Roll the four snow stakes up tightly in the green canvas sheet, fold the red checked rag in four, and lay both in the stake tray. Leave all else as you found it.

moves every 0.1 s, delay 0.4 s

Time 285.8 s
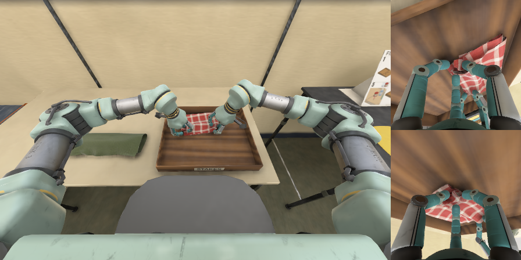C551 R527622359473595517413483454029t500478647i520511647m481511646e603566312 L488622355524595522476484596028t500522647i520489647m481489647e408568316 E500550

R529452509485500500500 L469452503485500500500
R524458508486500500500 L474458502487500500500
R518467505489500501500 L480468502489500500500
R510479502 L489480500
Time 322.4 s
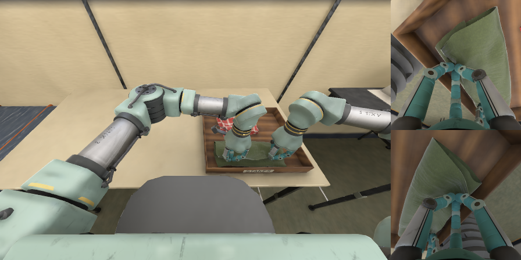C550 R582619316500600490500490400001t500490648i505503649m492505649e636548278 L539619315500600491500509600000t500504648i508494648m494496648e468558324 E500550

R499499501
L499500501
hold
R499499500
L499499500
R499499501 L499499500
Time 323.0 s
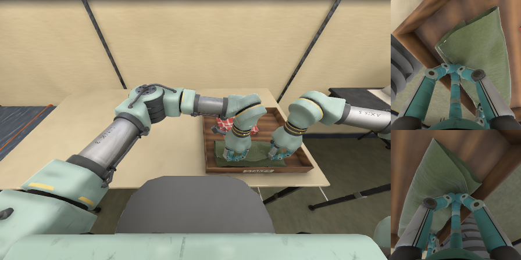C550 R582619317500600490500490400000t500491648i505503649m492505649e636548279 L539619315500600491500509600000t500504648i506495647m494495648e468558324 E500550

hold
L499500500
R499499500
hold
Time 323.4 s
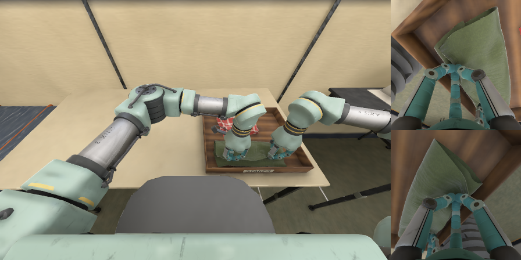C550 R582619317500600490500490400000t500491648i505503649m492505649e636548279 L539619316500600491500509600000t500504648i506495647m495495648e468558324 E500550

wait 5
L499498500
R499496500 L499496500
R499491502 L499491502
R499484504 L499485504
R499477506 L499477506
R499474507m518489488 L499474507
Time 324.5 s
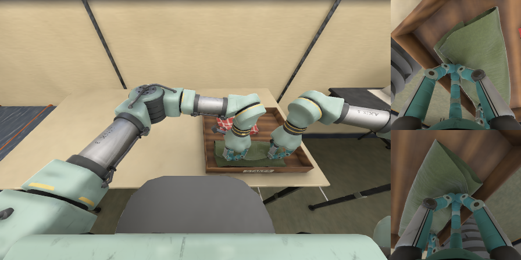C550 R582619317500600490500490400000t500491648i505503649m492505649e636548279 L539619316500600491500509600000t500504648i506495647m495495648e468558324 E500550

R499476506 L500476506
R499482504 L499481504
hold
Lt500496496i495505496m508506495
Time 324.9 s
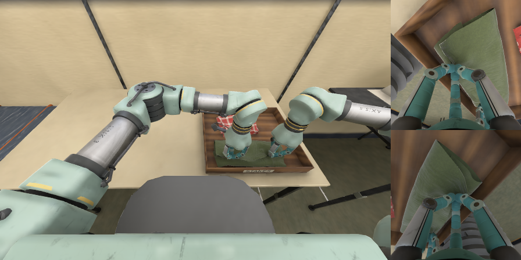C550 R582615319500600490500490400000t500491648i505503649m492505648e635546279 L539615318500600491500509600000t500504648i506495647m494495648e468554324 E500550

Lt500496497i495504497m507506496
R499497499 Lt500498498i497502498m505504497
Lt500495497i495503497m506504496
Lt500495497
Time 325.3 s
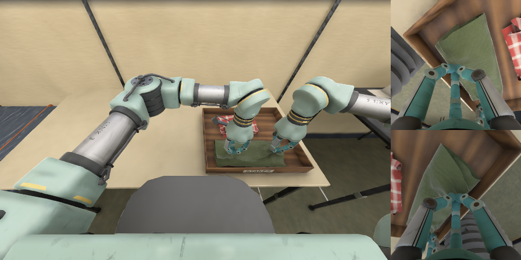C550 R582610320500600491500491400000t500491648i505503649m492505648e635544280 L539610319500600491500509600000t500504648i506495647m494495648e468551325 E500550

Lt500497498i497502498m505503497
R499496501 L499498498t500509500i506497500m494497499
R499492503499500499500 L498496497t500518500i518490501m481489500
R499485506498500499500 L497494495t500527500i523487500m475485500
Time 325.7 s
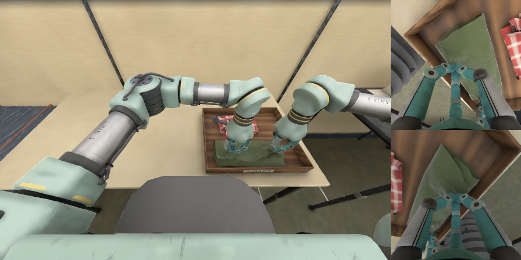C550 R582610320500600490500490400000t500491648i505503649m492505648e635544280 L539610319500600491500509600000t500506647i507495647m494496648e468551325 E500550

R498481509496500500500 L496491493t500522500m480488500
R498478511495500500500 L495490492t500513499m489494499
R498479514494500500500 L495489492t500504499
R498480518494500500500 L495489491e498500501
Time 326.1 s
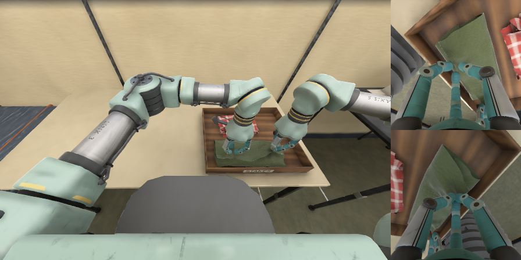C550 R582608321500599490500490401000t500491648i505503649m492505648e634543281 L538609319500600491500509600033t500524647i521488647m479487648e468551325 E500550

R498483519494500500500 L495489491m500501500e499500501
R499486519495500500500e489492515 L495490491e498499500
R499489515496500500500e488489514 L495490492
R499492509e491492510 L495490492
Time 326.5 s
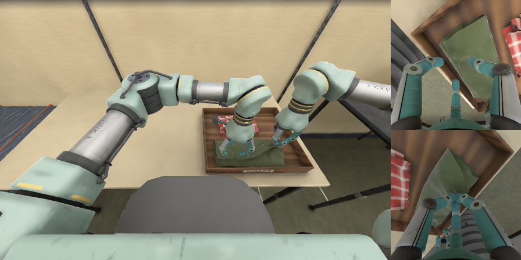C550 R582603325500599484500484401000t500491648i505503649m492505648e632540285 L537607317500600491500509600056t500536646i531482647m468481647e467549325 E500550

R499494505e494496507 L495489492
R499496502e496498505 L495489491
L496490492
L497493493
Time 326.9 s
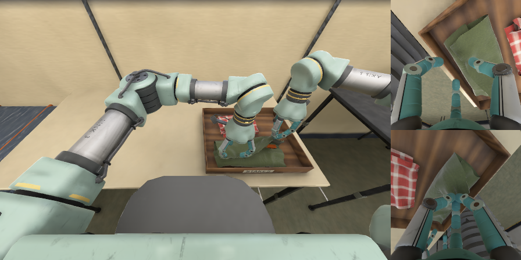C550 R582599330500598479500479402000t500491648i505503649m492505648e628537289 L536604314500600491500509600056t500536646i531482647m469482647e466548325 E500550

L497495495
hold
hold
L499498499
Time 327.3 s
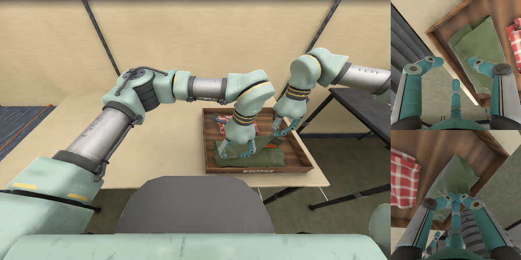C550 R582599331500598479500479402000t500491648i505503649m492505648e628536290 L535602312500600491500509600056t500536646i531482647m469482647e465547325 E500550

hold
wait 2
L498506501503500500500
L496514503506500500500
L493526506510500500500
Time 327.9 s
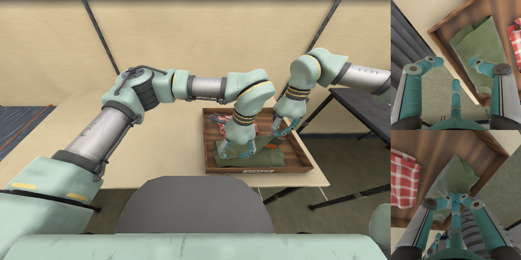C550 R582599331500598479500479402000t500491648i505503649m492505648e628536290 L535601312500600491500509600056t500536646i531482647m469482647e465547325 E500550

L492533509513500500500
L491536509514500500500
L492535508512500500500
L494531505509500500500
L497526503t500497500i496502500m504502500
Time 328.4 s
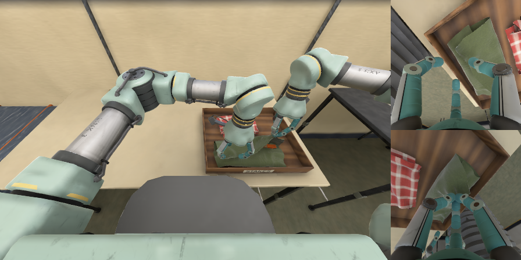C550 R582599331500598479500479402000t500491648i505503649m492505648e628536290 L534604313500600495500505600056t500536646i531482647m469482647e465548325 E500550

L498519501t500496500i495503500m505502500
L499513500t500496500m505502500
Lt500496500i495503500m504502500
Lt500496500i495503500m504503500
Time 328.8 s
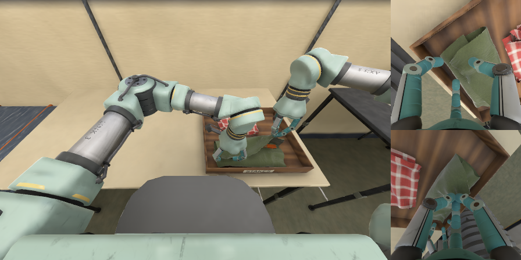C550 R582599331500598479500479402000t500491648i505503649m492505648e628536290 L532616316500600509500491600056t500536646i531482647m469482647e464554325 E500550

L499500500t500496500i495503500m504503500
Lt500496500i495503500m504503500
L499499501t500496501i495503500m505502500
L499499501t500496501i495503500m505502500
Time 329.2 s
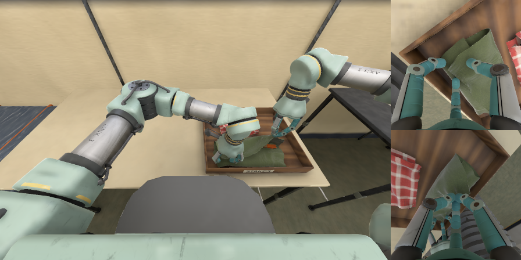C550 R582599331500598479500479402000t500491648i505503649m492505648e628536290 L532620317500599510500490599045t500531646i526485647m474485647e464556325 E500550

L499499501t500495500i495503500m505503500
L499499501t500494500i495503500m505503500
Lt500494500i495503500m505503500
L499498501t500495500i495503500m505503500
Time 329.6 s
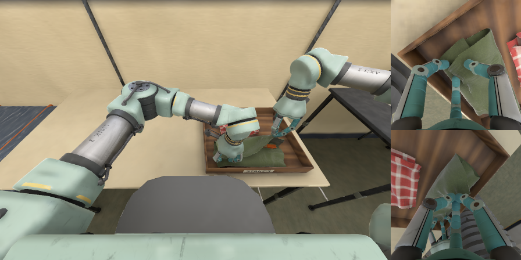C550 R582599331500598479500479402000t500491648i505503649m492505648e628536290 L532621317500599510500490599031t500526647i519489647m480488647e464556325 E500550

Lt500494500i495503500m505503500
L499498501t500494500i495503500m505503500
Lt500494500i495503500m505503500
L499498501t500494500i495503500m505503500
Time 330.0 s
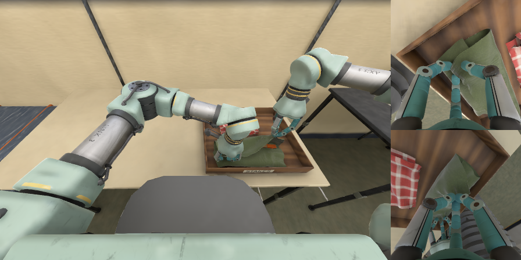C550 R582599331500598479500479402000t500491648i505503649m492505648e628536290 L532621318500599510500490599018t500518647i513492647m485491647e464556325 E500550

Lt500494499i494503499m506503499
L499497501t500493499i493504499m506504499
Lt500497499i496503498m506504499
L499497501i497503498m507505499
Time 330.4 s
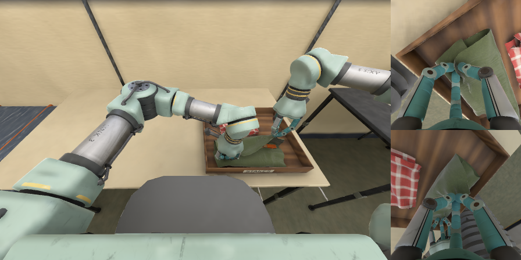C550 R582599331500598479500479402000t500491648i505503649m492505648e628536290 L532621318500599510500490599006t500512647i508495647m490494647e464556325 E500550

Lt500493497i492506496m506504497
L499498501t500488494i487508492m510507492
Lt500484492i482511488m515510488
Lt500483491i481512487m515510488
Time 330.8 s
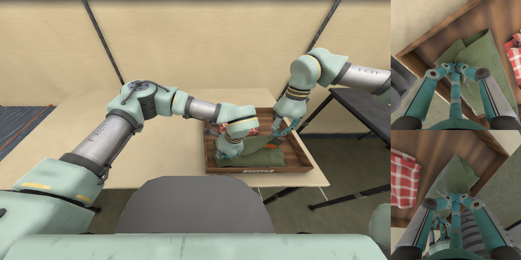C550 R582599331500598479500479402000t500491648i505503649m492505648e628536290 L532620319500599510500490599002t500511649i507495649m493495648e463555325 E500550

hold
Lt500484492
L499497499
L499495500
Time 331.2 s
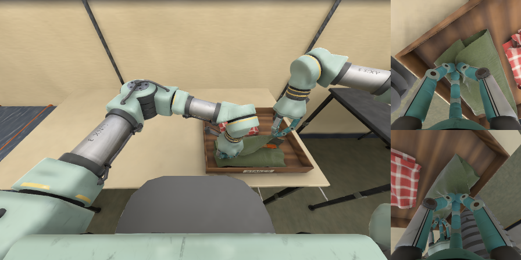C550 R582599331500598479500479402000t500491648i505503649m492505648e628536290 L532620319500599510500490599001t500511648i507496649m496496648e463555325 E500550

L500490502
L500484504
L500477506
L500473507
L500474507
L500479506
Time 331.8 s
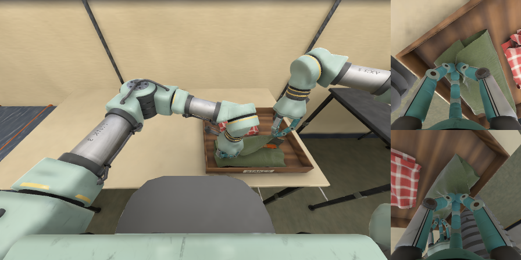C550 R582599331500598479500479402000t500491648i505503649m492505648e628536290 L532619320500599510500490599000t500511648i507496649m496496647e463554325 E500550

L500486503
hold
hold
hold
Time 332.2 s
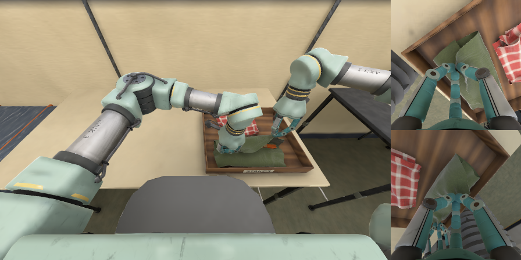C550 R582599331500598479500479402000t500491648i505503649m492505648e628536290 L532613322500599510500490599000t500511648i507496649m496496647e463550326 E500550

hold
R499498500 L498496502499500500500
R499498501 L496492506497500499500
R500498503 L494485513493500499500
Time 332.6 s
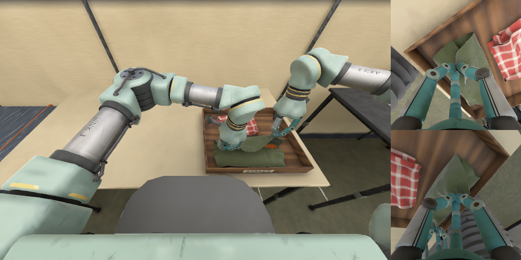C550 R582599331500598479500479402000t500491648i505503649m492505648e628536290 L533610323500599510500490599000t500511648i507496649m496496647e463547325 E500550

R500499506 L492480518490500499500
R500499509499500499500 L491478523488500500500
R500499512 L490478528487500500500
R501500517498500500500 L490482533487500500500
R501501523497500500500 L489486538487500500500
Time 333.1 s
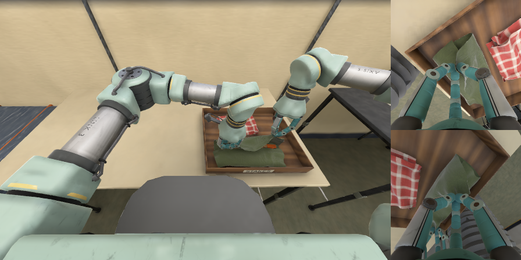C550 R582599332500598479500479402000t500491648i505503649m492505648e627536290 L532607325500600506500494600000t500511648i507496649m496496647e461546326 E500550

R501502527497500500500 L489492541487500500500
R500503530496500500500 L490496543487500500500
R500507532496500500500 L491501542488500500500
R500510532496500500500 L493506540489500499500
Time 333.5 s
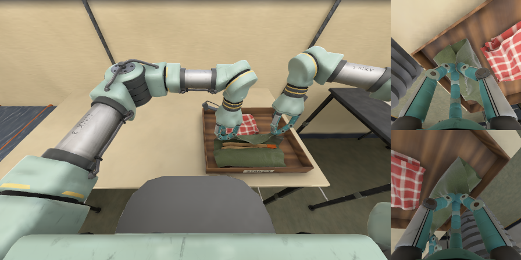C550 R583599335500598478500478402000t500491648i505503649m492505648e626536292 L530602331500600495500505600000t500511648i507495649m496496647e460543326 E500550

R500514532496500499500 L495511537491500499500
R500516531497500499500 L496514534492500499500
R499514527497500500500 L496513529494500500500
R499511521498500500500 L497509521495500500500
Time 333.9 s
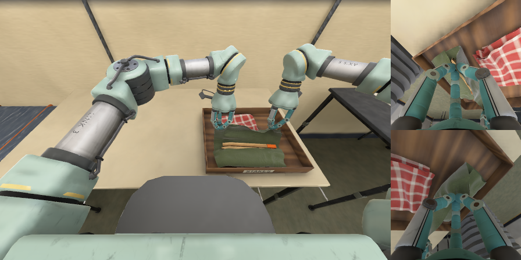C551 R583601344500596473500473404000t500491648i505503649m492505648e618536300 L527601345499598479500521598000t500511648i507495649m496496647e465542325 E500550

R499506513 L497505512
hold
R499500501
hold
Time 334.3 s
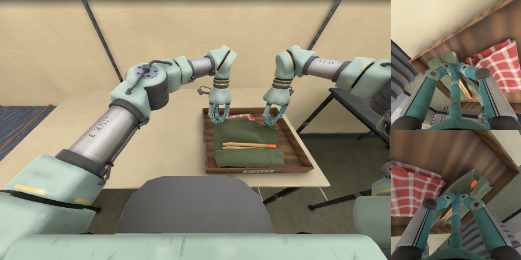C551 R583605353500595470500470405000t500491648i505503649m492505648e612538306 L526605354500596471500529596000t500511648i507495649m496496647e474545322 E500550

hold
hold
hold
R500502503503500500500 L497502499504500500500
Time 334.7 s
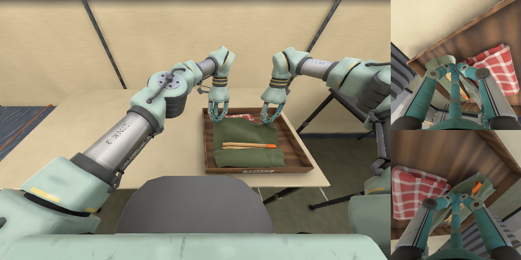C551 R583607356500595469500469405000t500491648i505503649m492505648e608539309 L526606358500595469500531595000t500510648i507495649m496496647e484547319 E500550

R500505507507500500500 L497506502507500500500
R500510513512500500500 L497511507512500500500
R499513517516500500500 L497515510516500500500
R499516520518500500500 L498517512518500499500
R500516521520500500500 L499518513520500499500
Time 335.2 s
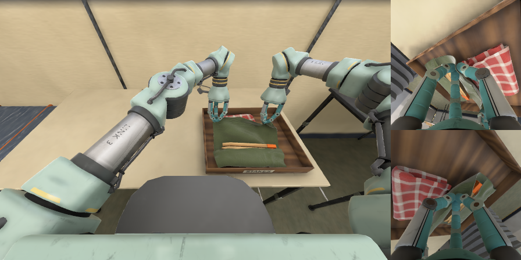C551 R583607356500595469500469405000t500491648i505503649m492505648e608539309 L526606358500595469500531595000t500510648i507495649m496496647e484547319 E500550

R500514520519500500500 L499516513519500499500
R500513518519500500500 L499515511518500499500
R499511516518500500500 L499513510517500499500
R499512515517500500500 L499513510517500499500
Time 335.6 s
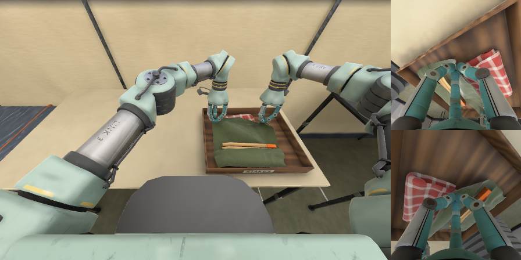C551 R584611361500598482500482402000t500491648i505503649m492505648e611542307 L525611362499598482500518598000t500510648i506495649m496496647e475547322 E500550

R499512512515500500500 L499514509515500500500
R500513509512500500500t500514493 L499515507512500500500i482512488m514510490e495517501
R500510506508500500500t500504496i492495493m508495493 L499513504508500500500t500494495i491506492m505505494e497516500
R499507503505500500500t500487499i512506498m491505498 L500510501t500512498i510495498m487494499e499513499
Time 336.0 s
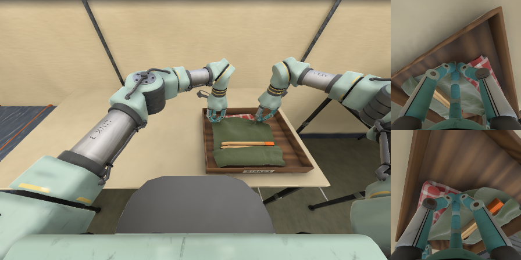C551 R584616368500600501500501400000t500491648i505503649m492505648e615546305 L525616366500600501500499600000t500510648i506495649m496496647e468549324 E500550

R499503501503500500500t500478499i525514498m478512499 L499505500t500522499i523488499m475487500
Rt500475500i528516499m476514500 Lt500525500i526486500m475486501
Rt500484500i518511500m484509500 L499500499501500500500t500515500i517490500
Rt500493500 Lm492496500
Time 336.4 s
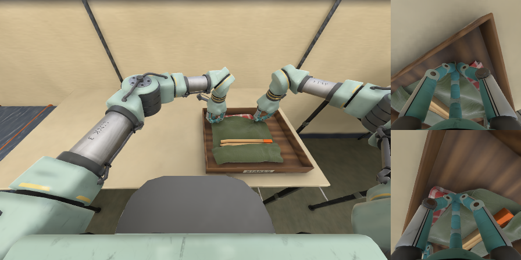C550 R584620372500599514500514401000t500491648i505503649m492505648e618550302 L525620370500599515500485599001t500511648i506495648m496495647e465552325 E500550

Lt500501500i505498500m497499500
hold
R499497499 L498497498i504499500
R499495498 L498495498i504499500
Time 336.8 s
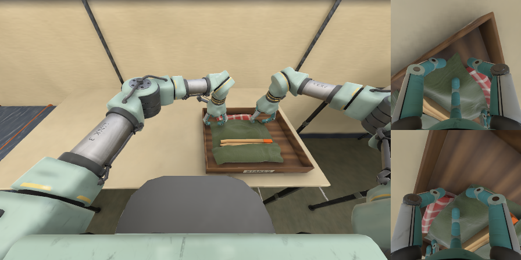C551 R584621372500599517500517401054t500465647i530517646m470517647e618551302 L526622370500599517500483599053t500536647i528483646m470482647e465554325 E500550

R500489497499500500500 L499489497499500500500
R500483495 L500482496
R500475494498500500500 L501474494498500500500
R501470491498500500500 L502469492498500499500i500501500
R502469484496500500500 L503467485496500499500i498501500
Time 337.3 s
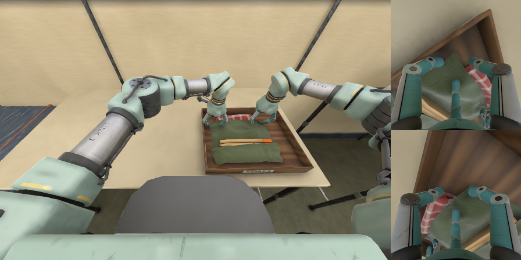C551 R584621372500599517500517401056t500464647i531518647m469518646e618551302 L526622370500599517500483599056t500536647i531482646m469482647e465553325 E500550

R503470475494500500500 L503470477494500500500
R503475462491500500500 L504474465491500500500
R504480451489500500500 L504479454489500500500
R505483442487500500500 L505482444487500500500
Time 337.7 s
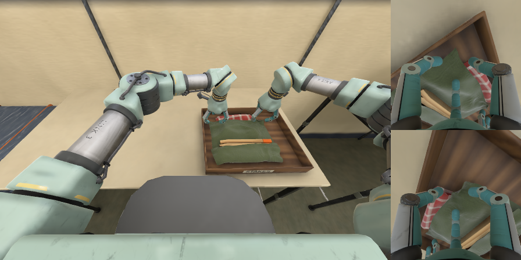C551 R584614371500599515500515401056t500464647i531518647m469518646e619546300 L526615369500599515500485599057t500536647i533482646m469482647e464548325 E500550

R506485436485500500500 L506484439485500500500
R505486435485500500500 L506484438485500500500
R504487438486500500500 L506485442486500500500
R504490448488500500500 L504488451488500500500
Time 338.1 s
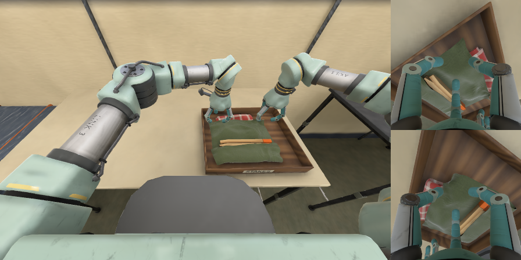C551 R585608362500600508500508400056t500464647i531518647m469518646e622543297 L527608361500600509500491600056t500536647i531482646m469482647e464544325 E500550

R503491460491500500500 L503491462491501500500
R501494475494500500500 L501494476
L500496487497500500500
hold
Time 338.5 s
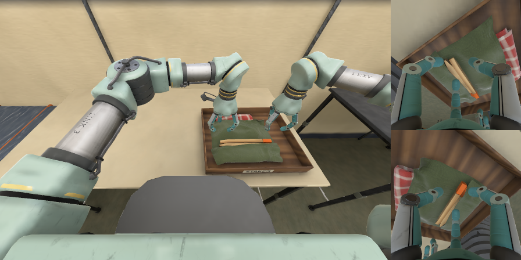C550 R587604343500600494500494400056t500464647i531518647m469518646e628540290 L530604343500600494500506600056t500536647i531482646m469482647e462542325 E500550

hold
hold
R500500498499502500500t500496500i503502500m497502500 L499500498499498499500t500504500i503498500m497498500
R500501498498504500500 L499502497498496499500
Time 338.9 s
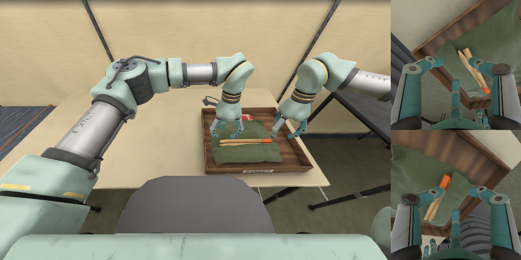C550 R588602334500599487500487401056t500464647i531518647m469518646e631539286 L530602334500599487500513599056t500536647i531482646m469482647e462542325 E500550

R501505499496509502500m497502500 L498506496496492498500
R501508499495513503500 L497509496495488497500
R502510500493516504500i501500500 L497511495493484496500
R502511499492518504500 L497513494492482495500
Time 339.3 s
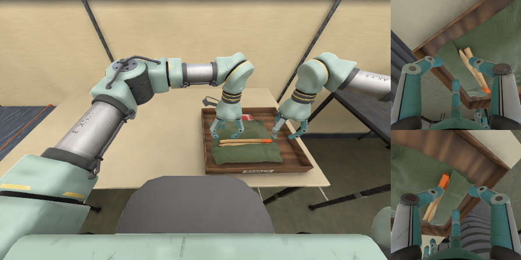C550 R588602333500599486500486401060t500462647i532519647m468519646e631539286 L530602333500599486499514599060t500538647i533481646m467481647e462542325 E500550

R502512499492520504500 L496514493492480495500
R502513499492521504500 L496515493491479495500
R502514499492521505500 L496515493491479495500
R502514498492520505500 L496515493491479495500
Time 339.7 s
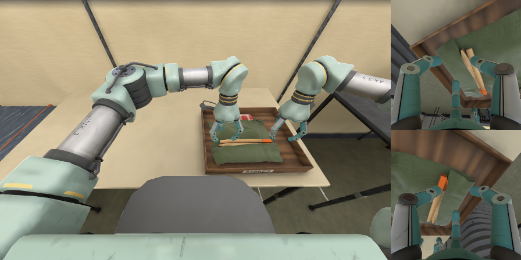C550 R589605333495598480488480403064t500460647i534520647m465520646e631541286 L530604332505598481488520597063t500540647i534480646m466480647e459546326 E500550

R502513498492519505500 L497514494492481495500e484533498
R502512498492518504500 L497513494493482496500e485531497
R501509499494515503500 L497510495494485497500
R501506499495511502500 L497507496495489498500
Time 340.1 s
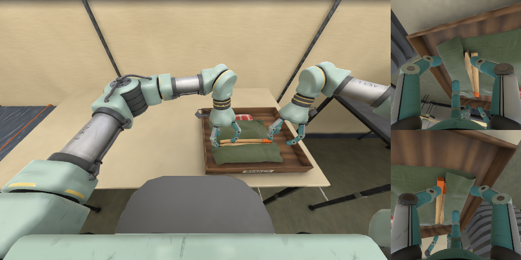C550 R589609333484595474467470411064t500460647i534520647m465520646e631545286 L530610330516595474467530589063t500540647i534480646m466480647e452557327 E500550

R500503499497507501500 L498504497497493498500
hold
hold
hold
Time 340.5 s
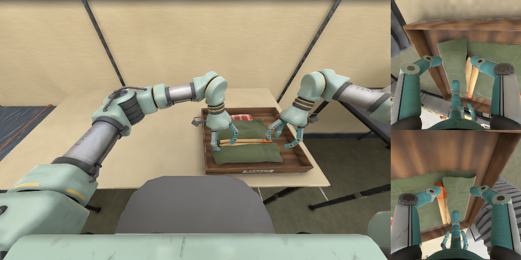C550 R590613333476592470455462419064t500460647i534520647m465520646e632548286 L529613329524593471455537581063t500540647i534480646m466480647e448563326 E500550

hold
R499501499 L499501499
R499504499 L499504499
R499508499 L499510499
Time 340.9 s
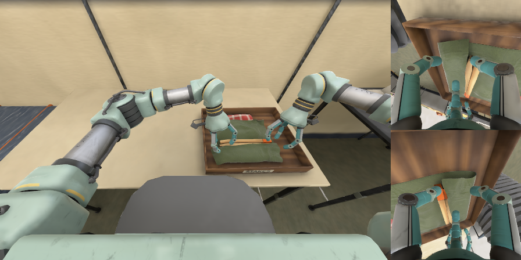C550 R590613332474592469452460422064t500460647i534520647m465520646e632549286 L529614328526592470452539578063t500540647i534480646m466480647e447566325 E500550

R499512499 L499514499
R499515499 L499516499
R499515499 L499516499
R499513498 L499514497
R498510495 L499511495
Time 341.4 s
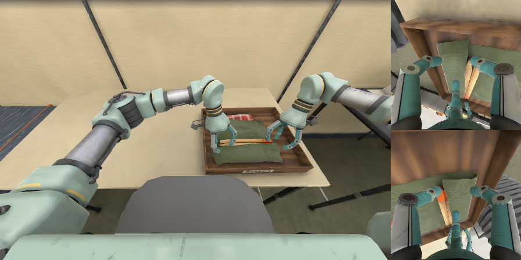C550 R590615333474592469452460422064t500460647i534520647m465520646e632550286 L529616328526592470452539578063t500540647i534480646m466480647e447567325 E500550

R498506492 L499506493
R497502489 L499503490
R497499486 L499500488
R497498485 L499499487
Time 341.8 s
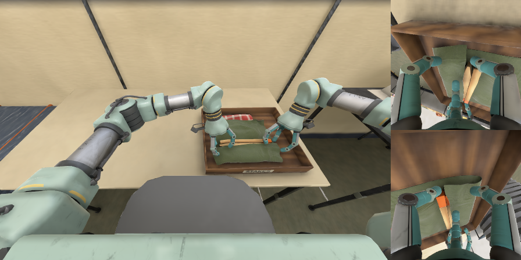C550 R590620332474592469452460422064t500460647i534520647m465520646e631552286 L529621328526592470452539578063t500540647i534480646m466480647e447571324 E500550

R497498486 L499499488
R498498489 L499499491
L500499493
Lt500499500
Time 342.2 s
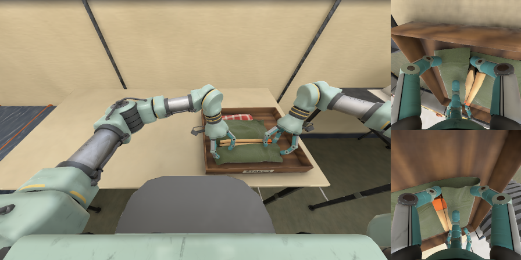C550 R589621329474592469452461422064t500460647i534520647m465520646e633553284 L529622325526592470452539578063t500540647i534480646m466480647e446572324 E500550

hold
R499499498 L499499498
hold
hold
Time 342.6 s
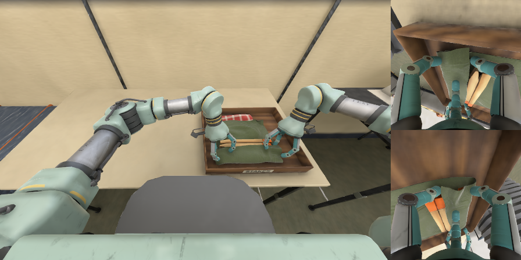C550 R589621327474592469452461422064t500460647i534520647m465520646e634553282 L529622323526592470452539578063t500540647i534480646m466480647e445572324 E500550

Rt500505500i496498500m503498500 Lt500495500i497502500m504502500
Rm504498500 Li496502500m504503500
Rt500505500i496498500m504498500 Lt500495500i496502500m504503500
Rt500506500i496498500m504498500 Lt500495500i496502500m504503500
Rt500505500i496498500m504498500 Lt500495500i496502500m504502500
Rt500506500i496498500m504498500 Lt500495500i496502500m505502500
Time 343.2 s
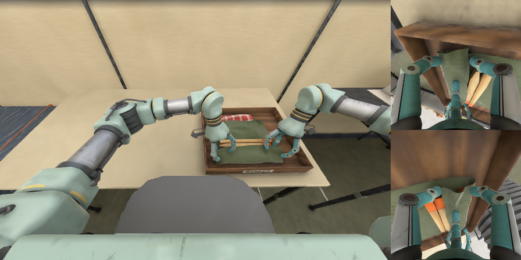C550 R589621327474592469452460422060t500462647i533519647m467519646e634553282 L529622323526592470452539578059t500537647i533481646m468481647e445572324 E500550

Rt500506500i496498500m504498500 Lt500495500i496502500m505502500
Rt500506500i496498500m504498500 Lt500494500i496502500m504503500
Rt500506500i496498500m504498500 Lt500494500i496502500m504503500
Rt500506500i496497500m504497500 Lt500494500i496502500m504503500
